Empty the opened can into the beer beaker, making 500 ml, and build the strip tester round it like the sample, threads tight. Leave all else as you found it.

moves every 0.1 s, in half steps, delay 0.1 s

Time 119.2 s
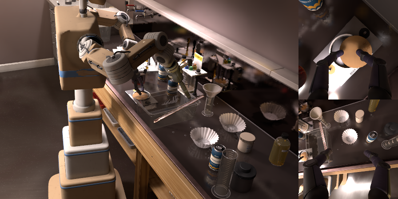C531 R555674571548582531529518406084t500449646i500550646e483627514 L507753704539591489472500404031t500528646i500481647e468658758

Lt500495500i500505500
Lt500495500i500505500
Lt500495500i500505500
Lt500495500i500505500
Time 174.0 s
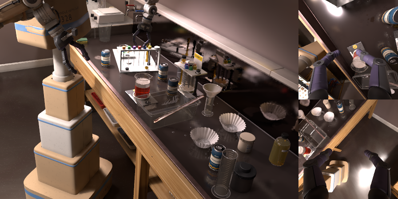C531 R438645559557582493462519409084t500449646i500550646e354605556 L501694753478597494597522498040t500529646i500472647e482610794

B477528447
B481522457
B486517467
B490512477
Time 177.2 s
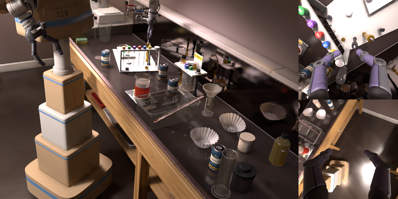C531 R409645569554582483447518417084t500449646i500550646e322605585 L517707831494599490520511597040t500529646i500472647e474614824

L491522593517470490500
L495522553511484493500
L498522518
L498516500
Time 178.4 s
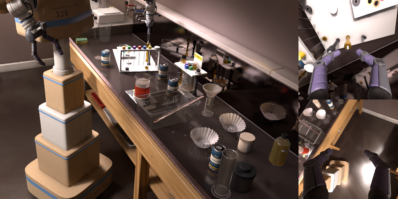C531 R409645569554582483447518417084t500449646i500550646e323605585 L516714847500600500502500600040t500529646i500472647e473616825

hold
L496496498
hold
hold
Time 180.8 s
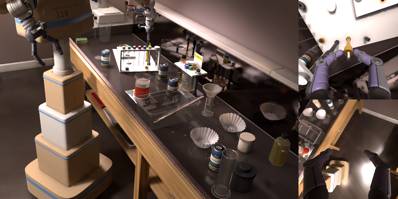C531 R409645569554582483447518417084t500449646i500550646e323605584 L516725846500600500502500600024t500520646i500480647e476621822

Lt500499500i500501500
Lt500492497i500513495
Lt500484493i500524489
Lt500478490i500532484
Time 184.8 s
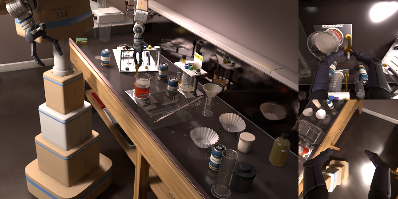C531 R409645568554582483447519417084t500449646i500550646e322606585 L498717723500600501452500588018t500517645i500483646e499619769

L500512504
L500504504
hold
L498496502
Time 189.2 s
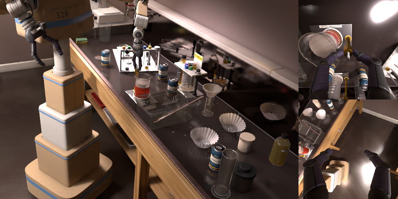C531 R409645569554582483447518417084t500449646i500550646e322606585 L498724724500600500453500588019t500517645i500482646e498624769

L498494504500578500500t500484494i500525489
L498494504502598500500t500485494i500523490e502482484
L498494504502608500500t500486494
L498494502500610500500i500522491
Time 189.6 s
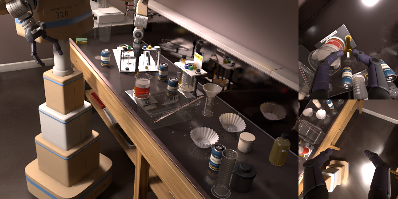C531 R409645569554582483447518417084t500449646i500550646e322605585 L498724724500600500511500599019t500518646i500482646e499622768

L500494502500612500500t500487495i500521491e502478482
L500494504500612500500
L500494504500612500500e501492488
L500494502500612500500
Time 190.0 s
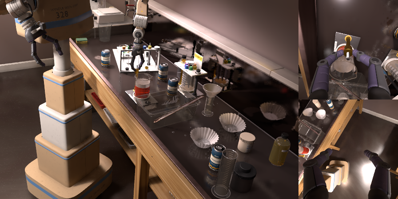C531 R409645569554582483447518417084t500449646i500550646e322606585 L498724724500600500580500560019t500518646i500482646e499618766

L500494502500610500500i500520492e500506496
L500496502500610500500
L500494502500610498500e500504496
L500494502500610498500
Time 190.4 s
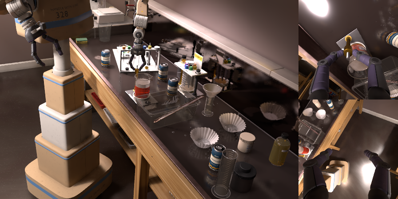C531 R409645569554582483447518417084t500449646i500550646e322606585 L498724724500600500599501484019t500518646i500482647e499618765

L500496500500612500500e500502496
L500494500500612500500
L498494500500612500500e500502496
L498496500498612500500
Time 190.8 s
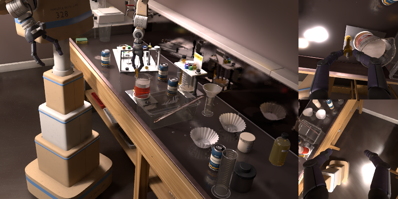C531 R409645569554582483447518417084t500449646i500550646e322605585 L498724724500600501547501412019t500518646i500482647e499618765

L498496500498610500500e500502500
L498494500500612500500
L498494500500612500500e500500496
L498496500500610500500
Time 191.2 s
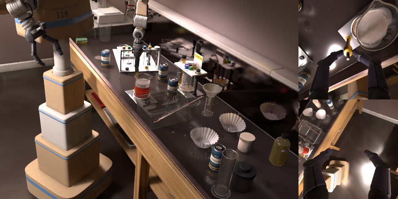C531 R409645569554582483447518417084t500449646i500550646e322606585 L498724724500600501480501402019t500518646i500482647e499618765

L496496502498612500500e500502500
L496494502498606500500e500504502
L496494502500588500500
L498496502500566500500
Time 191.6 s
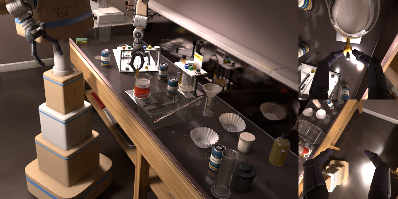C531 R409645569554582483447518417084t500449646i500550646e322605585 L498724724500600500417500445019t500518646i500482647e499618765

L498496502500536500500
hold
hold
hold
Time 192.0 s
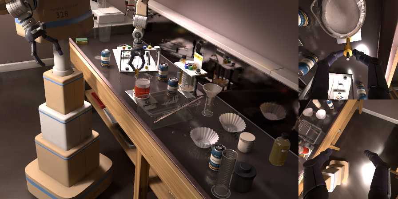C531 R409645569554582483447518417084t500449646i500550646e322606585 L498724724501600500406501465019t500518646i500482647e499618764

Lt500494498i500511496
Lt500499500i500501500
Lt500502500i500498500
L498498502t500504500i500496500
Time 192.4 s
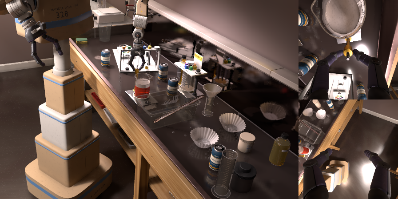C531 R409645569554582483447518417084t500449646i500550646e322606585 L498724724500600500406501465021t500519646i500481647e499617764

L498498502t500505499i500496499
Li500496500
Li500498500
Lt500501500
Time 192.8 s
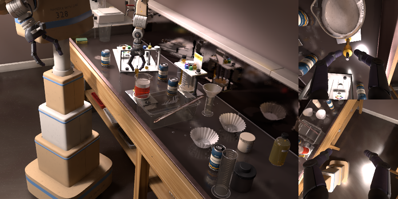C531 R409645568554582483447518417084t500449646i500550646e322606585 L498724723500600500406500465031t500523646i500476647e499617764

L498498502500488500500
L498498502498468500500
L498498504498440500500
L498498504500414500500
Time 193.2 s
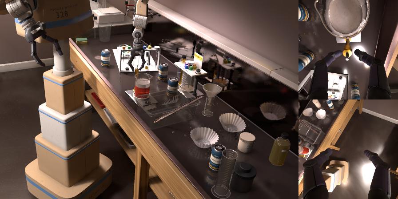C531 R409645568554582483447519417084t500449646i500550646e322606585 L498724723500600500413500450031t500524646i500476647e499618765

L500498502500400500500
L500498504500394500500
L500498504500394500500
L498498502500394500500
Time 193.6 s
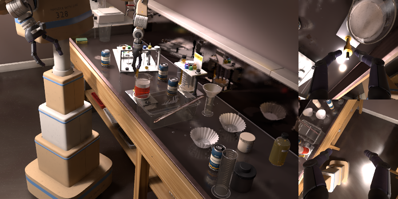C531 R409645568554582483447518417084t500449646i500550646e322606585 L498724724500600500468500405031t500524646i500476647e499622767

L498498502500394500500
L498498502500394500500e498510502
L498498504500394500500
L500498502500396498500
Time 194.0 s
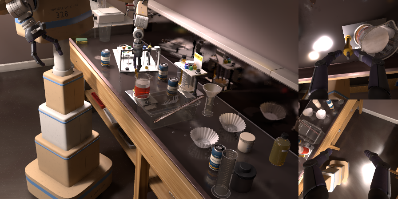C531 R409645569554582483447518417084t500449646i500550646e322606585 L498724724500600500544500410031t500524646i500476647e498625769

L498498502500396500500
L498498502500392500500
L498498504500394500500
L498498504500394500500
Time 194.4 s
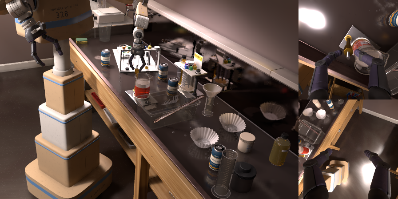C531 R409645569554582483447518417084t500449646i500550646e322606585 L498724724500600500597500475031t500524646i500476647e497629771

L500498502500392500500
L500498502500394500500e498508498
L498498502500394500500
L498498502500396500500e500500498
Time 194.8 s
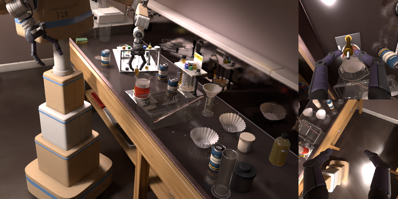C531 R409645569554582483447518417084t500449646i500550646e322606585 L498724724500600500591500542031t500524646i500476647e497631771

L498498504500394500500
L500496502500392498500e500502498
L498498504500392500500e502496496
L498498502500394500500
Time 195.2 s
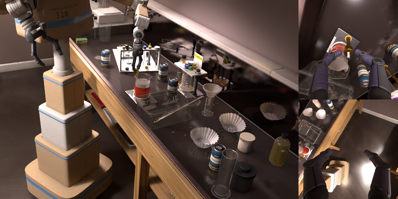C531 R409645569554582483447518417084t500449646i500550646e322606585 L498724724500600500527500596031t500524646i500476647e497631771

L500498502500394500500
L498498504500396500500e500498498
L498498504498396500500
L500498502498394498500e502494498
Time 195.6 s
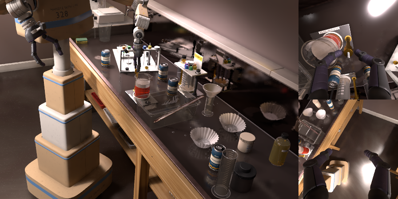C531 R409645569554582483447518417084t500449646i500550646e322605585 L498724724500600500451500587031t500524646i500476647e496632772

L500498504500406500500
L498496502500426500500e501498494
L498498502500452500500
L498498502500478500500
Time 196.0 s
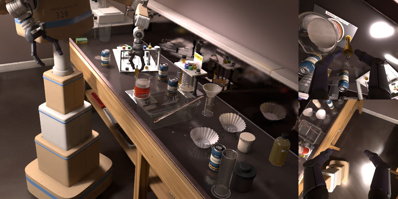C531 R409645569554582483447518417084t500449646i500550646e322606585 L498724724500600500414500552031t500524646i500476647e497631772

L498498504500494500500
hold
hold
Lt500496501i500506500
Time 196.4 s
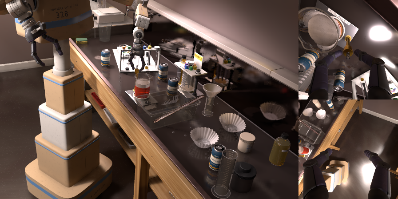C531 R409645569554582483447518417084t500449646i500550646e323606585 L498724724500600500412500547031t500524646i500476647e497631772

hold
Lt500495500
Lt500494500i500506500
Lt500494500i500501500
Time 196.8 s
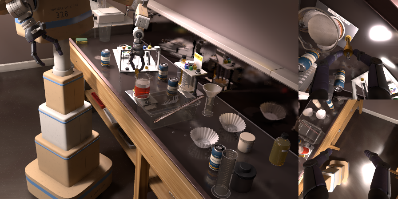C531 R409645569554582483447518417084t500449646i500550646e323606585 L498724724500600500412500547023t500520646i500480647e497631772

Lt500497499i500506498
Lt500492496i500513494
Lt500488494i500521491
L500498502500512500500t500487494i500521491
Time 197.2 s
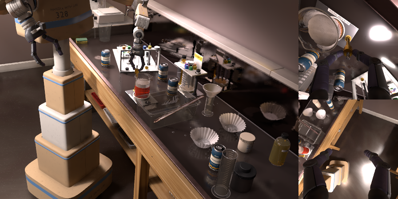C531 R409645569554582483447518417084t500449646i500550646e322606585 L498724724500600500412500547020t500518646i500482647e497631772

L498496502500532500500t500487495i500520492
L498496502500560500500
L498496502500584500500
L498496502500598500500
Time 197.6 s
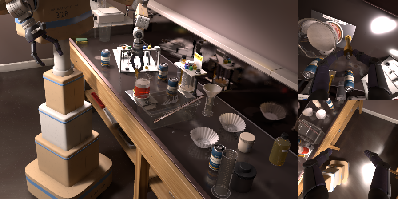C531 R409645569554582483447518417084t500449646i500550646e322606585 L498724724500600500431500572019t500518646i500482646e497631771

L498496502500602500500e505480489
L498496502500606500500
L498496502500606500500
L498496502500602500500
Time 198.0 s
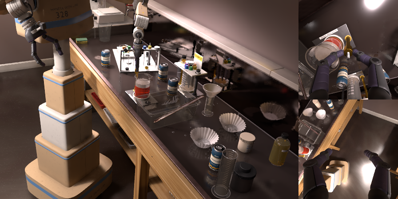C531 R409645569554582483447518417084t500449646i500550646e322606585 L498724724501600500508500600019t500518646i500482646e498627770

L498496502500602502500
L498496502500604502500
L498496502500604500500e503482490
L498496502500602500500
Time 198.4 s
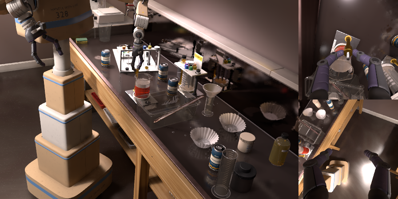C531 R409645569554582483447518417084t500449646i500550646e322606585 L498724724500600500568500573019t500518646i500482646e498625769

L498496502500604500500
L498498502500604500500e502482484
L498496502500602500500
L498496502500604500500
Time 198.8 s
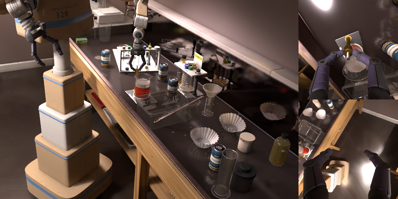C531 R409645569554582483447518417084t500449646i500550646e322605585 L498724724500600500600500506019t500518646i500482646e499622767

L498498502500606500500
L498496502500606500500
L498496502500604500500e500498498
L498496502500604500500
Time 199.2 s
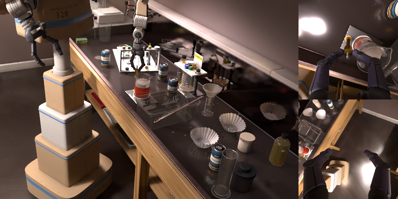C531 R409645569554582483447518417084t500449646i500550646e322605585 L498724724500600501577500436019t500518646i500482646e499618765

L498496502500606500500e500500498
L498496502500606500500
L498498502500604500500e500500498
L498498502500602500500
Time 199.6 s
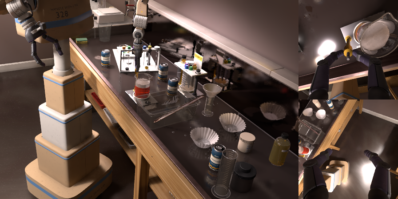C531 R409645569554582483447518417084t500449646i500550646e322605585 L498724724500600500501500400019t500518646i500482646e499618765

L498496502500604500500e500504500
L498496502500604500500
L498496502500604502500e500504498
L498496502500594500500
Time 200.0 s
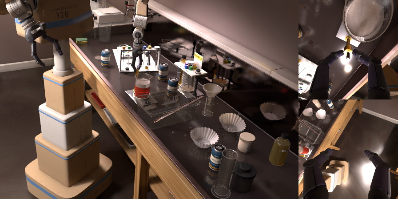C531 R409645569554582483447518417084t500449646i500550646e323606585 L498724724500600500438500421019t500518646i500482646e499618765

L498498502500572500500
L498496502500548500500
L498496502500522500500
hold
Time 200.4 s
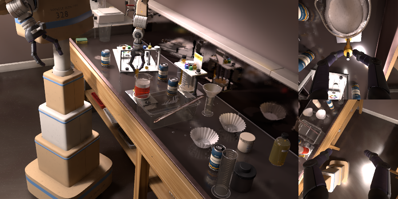C531 R409645569554582483447518417084t500449646i500550646e323606585 L498724724500600500410500457019t500518646i500482646e499618764

hold
Lt500490496i500515494
Lt500497499i500505499
Lt500501500i500499500
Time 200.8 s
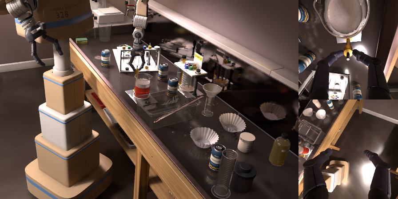C531 R409645569554582483447518417084t500449646i500550646e323606585 L498724724500600500409500458020t500518646i500482647e499618764

Lt500503500i500497500
Lt500505500i500496500
hold
hold
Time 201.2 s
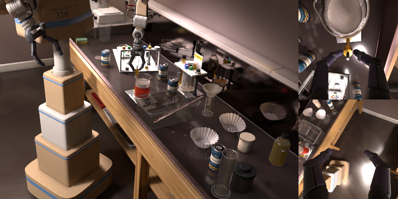C531 R409645569554582483447518417084t500449646i500550646e323606585 L498724724500600500409500458028t500523646i500478647e499617764

hold
L500498504500496500500
L500498504500478500500
L498498504498454500500
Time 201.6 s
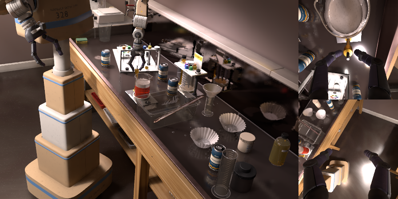C531 R409645568554582483447518417084t500449646i500550646e323606585 L498724724500600500411500455030t500524646i500477647e499617764

L498498502498426500500
L498498502500408500500
L498498502500398500500
L498498504500398500500
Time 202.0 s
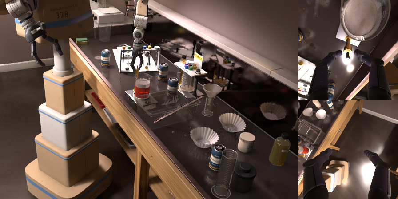C531 R409645569554582483447518417084t500449646i500550646e323606585 L498724724500600500449500414030t500524646i500477647e499620766

L500498504500396500500
L500498502500396500500
L498498502500394500500
L498498502500394500500
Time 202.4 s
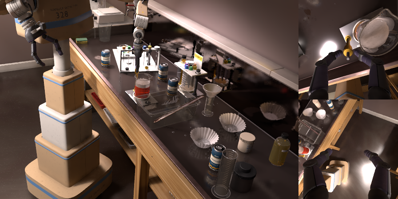C531 R409645569554582483447518417084t500449646i500550646e323606585 L498724724500600500521500402030t500524646i500477647e498624768

L498498502500394500500
L498498502500398500500
L498498504500396500500
L498498504500394500500e498508498
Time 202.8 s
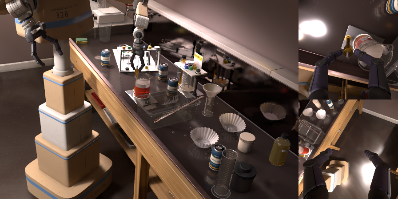C531 R409645569554582483447518417084t500449646i500550646e323606585 L498724724500600500583500444030t500524646i500477647e498627770

L498498502500396500500
L500498502500396500500
L500498502500396500500
L498498502500396500500
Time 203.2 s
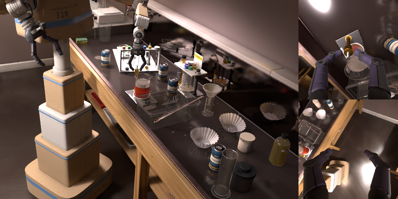C531 R409645569554582483447518417084t500449646i500550646e322606585 L498724724500600500599500517030t500524646i500477647e497630771

L498498504500394500500
L498498504500396500500e500500498
L498498504500396500500
L498498500500394500500e501494494
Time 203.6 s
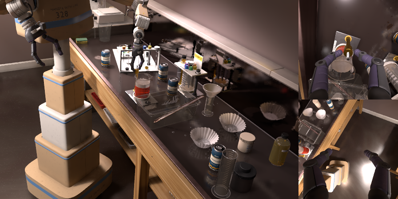C531 R409645569554582483447518417084t500449646i500550646e322605585 L498724724500600500559500581030t500524646i500477647e496632772

L498498502500398500500
L500496502500396500500e500502496
L500498504500394500500e502498496
L498498504500394500500
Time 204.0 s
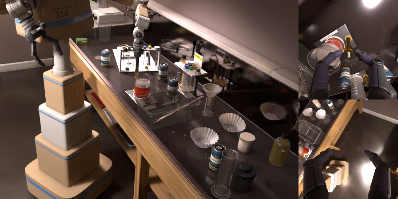C531 R409645569554582483447518417084t500449646i500550646e322605585 L498724724500600500477500597030t500524646i500477647e497632772

L498498502500396500500e500500498
L498498502500400500500e502494496
L498498502500414500500
L498496502500438498500
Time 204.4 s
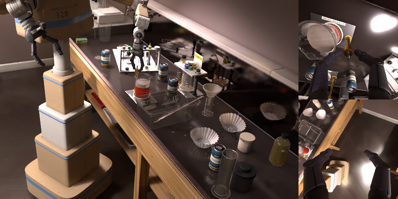C531 R409645569554582483447518417084t500449646i500550646e322605585 L498724724500600500423500564030t500524646i500477647e497631771

L500498504500466498500
hold
L498498502
hold
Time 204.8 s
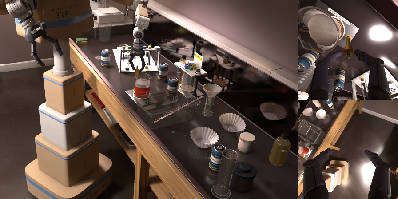C531 R409645569554582483447518417084t500449646i500550646e323606585 L498724724501600500411500546030t500524646i500477647e496632772

Lt500495500i500506500
hold
Lt500495500i500506500
Lt500495500i500501500
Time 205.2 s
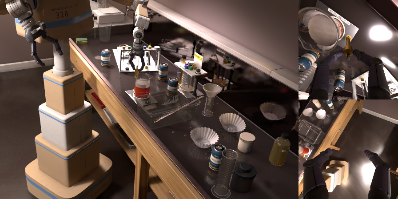C531 R409645569554582483447518417084t500449646i500550646e323606585 L498724724501600500412500547023t500520646i500481647e496632772

Lt500495498i500508497
Lt500491496i500515494
L500498502500502500500t500487495i500522491
L498498502500522500500i500520492
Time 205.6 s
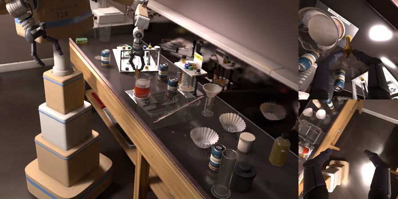C531 R409645569554582483447518417084t500449646i500550646e323606585 L498724724500600500412500547020t500518646i500482647e496632772

L498496502500546500500t500487495i500520492e504486496
L498498504500572500500
L498498502500594500500
L498496502500602500500
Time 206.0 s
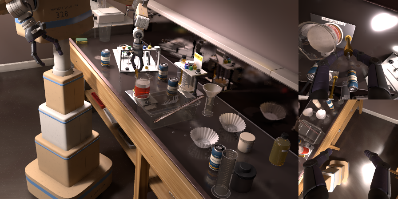C531 R409645569554582483447518417084t500449646i500550646e322605585 L498724724501600500445500583019t500518646i500482646e497630771

L500498502500604502500
L500498502500604502500e505480487
L498496502500606500500
L498498502500604500500
